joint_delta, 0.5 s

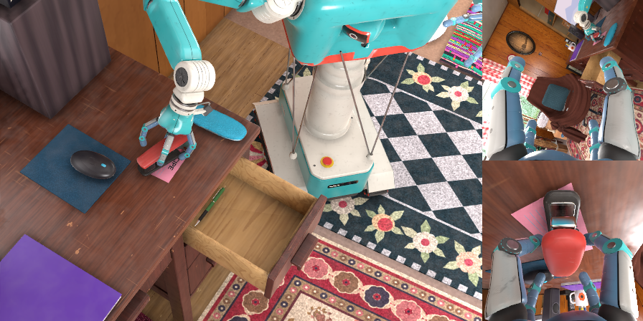R joints 64 121 -62 116 -98 70 -138, 392 -615 193, 22 -41 -88, 90 -27 35, 76, tips 0 -43 122, 44 0 122, 0 47 123, -49 0 123. L joints 57 47 3 142 -97 61 -84, 374 96 416, 35 -93 -7, -91 -32 -27, 126, tips 0 73 123, 73 0 123, 0 -73 123, -73 0 123. Torso joints 209. Camera 1154 -635 1332, -52 14 -84, 21 98 3

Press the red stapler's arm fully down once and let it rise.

R506504511495511513489499t500498500i500500501m500498500r505500500
